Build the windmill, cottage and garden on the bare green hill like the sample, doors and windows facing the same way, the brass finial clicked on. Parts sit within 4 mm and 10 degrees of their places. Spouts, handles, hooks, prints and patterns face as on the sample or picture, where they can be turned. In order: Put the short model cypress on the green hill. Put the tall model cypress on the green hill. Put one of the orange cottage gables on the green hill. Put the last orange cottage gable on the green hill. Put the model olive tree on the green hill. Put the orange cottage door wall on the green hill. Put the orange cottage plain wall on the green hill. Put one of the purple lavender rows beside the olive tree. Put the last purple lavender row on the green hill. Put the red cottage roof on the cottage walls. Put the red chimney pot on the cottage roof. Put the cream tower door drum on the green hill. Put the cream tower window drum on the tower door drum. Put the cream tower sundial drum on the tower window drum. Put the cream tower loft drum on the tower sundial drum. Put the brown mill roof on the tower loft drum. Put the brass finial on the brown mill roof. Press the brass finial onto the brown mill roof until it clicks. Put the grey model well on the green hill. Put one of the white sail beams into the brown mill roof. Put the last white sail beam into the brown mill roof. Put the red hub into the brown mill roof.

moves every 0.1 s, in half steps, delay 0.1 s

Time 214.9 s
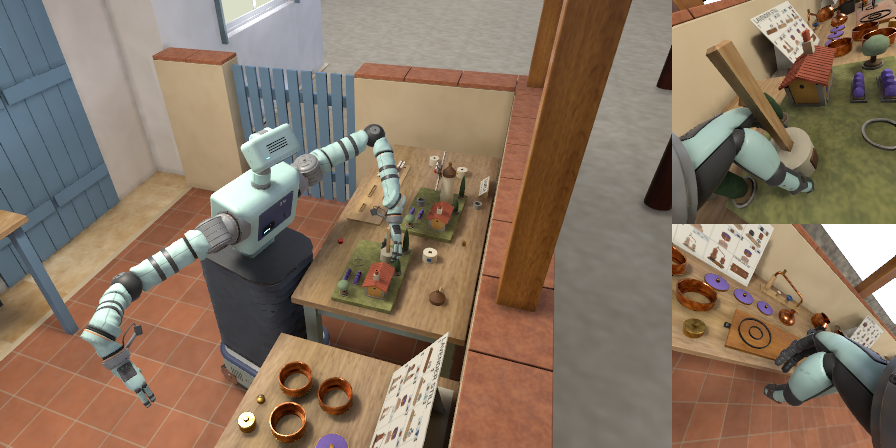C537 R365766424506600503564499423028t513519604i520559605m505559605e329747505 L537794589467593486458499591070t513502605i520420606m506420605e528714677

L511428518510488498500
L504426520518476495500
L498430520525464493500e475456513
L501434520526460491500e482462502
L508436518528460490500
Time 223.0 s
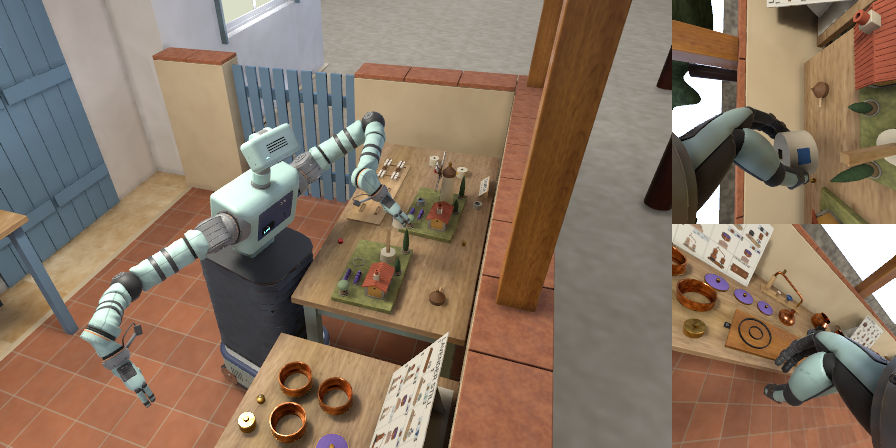C537 R365766424506600503564499423028t513519604i520559605m505559605e328747505 L544752585544585529444501583048t512493605i521432605m505432605e526695663

L466524518500514503500
L484518509e499502504
Le499496499
L499498501
hold
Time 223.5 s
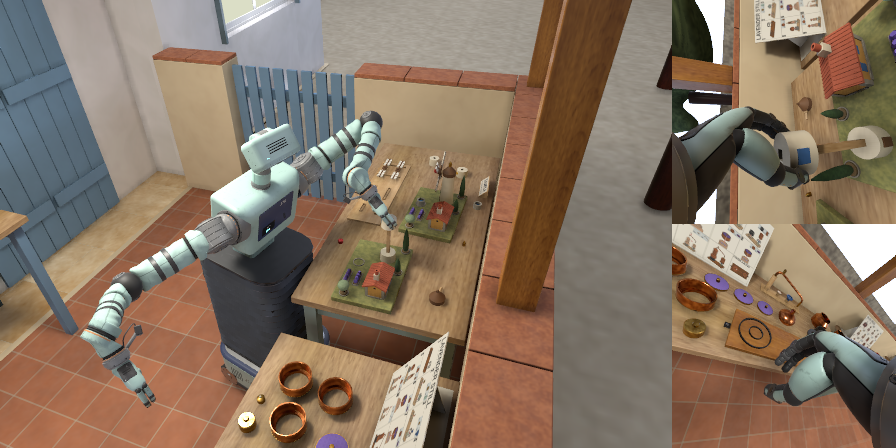C537 R365766423506600503564499423028t513519604i520559605m505559605e329747505 L536756588547586522457500590048t512493605i521432605m505432605e524697669

hold
L500500503499500499500
L500504503500498497500
L499506501
L499506501
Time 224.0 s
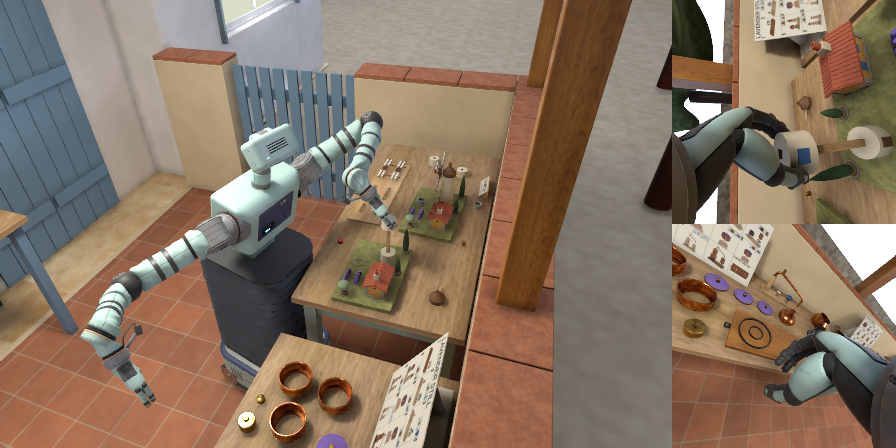C537 R365766424506600503564499423028t513519604i520559605m505559605e329747505 L536757588547585523456501590048t512493605i521432605m505432605e525697668

L499508504
L499510504
L500518503
L500528503
L499540501
